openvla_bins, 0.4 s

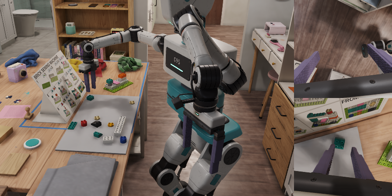R -336 -59 1838, 0 89 45, 49 -40 78, 43. L 159 174 927, -1 89 45, -45 -41 79, 128. Base. Camera 861, 1 -89 -45

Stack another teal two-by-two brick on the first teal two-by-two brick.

124 140 128 128 131 130 86 128 128 128 128 128 128 255 128 128 128
